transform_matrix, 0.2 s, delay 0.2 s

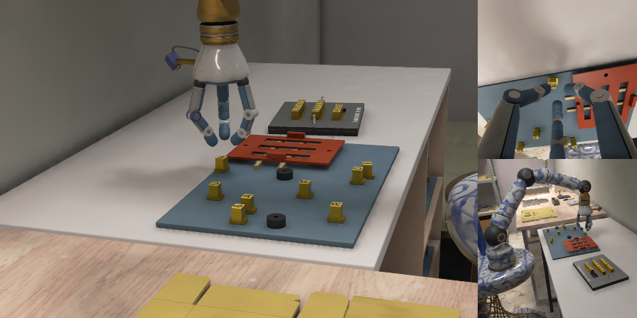R 575 110 68, 0 -1 -100, -65 -76 1, 25, tips 0 -21 147, 18 11 146, -18 10 146. Base. Camera 165 1185 395, 32 -90 -31, -94 -33 -3
matrix: 0.759 -0.651 -0.004 0.575 -0.651 -0.759 -0.007 0.110 0.002 0.008 -1.000 0.068; gripper: 0.025; thumb: 0.000 -0.021 0.147; index: 0.018 0.011 0.146; middle: -0.018 0.010 0.146
base: 0.000 0.000 0.000

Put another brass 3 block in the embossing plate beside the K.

matrix: 0.730 -0.683 0.001 0.577 -0.683 -0.730 0.000 0.118 0.000 -0.001 -1.000 0.055; gripper: 0.026
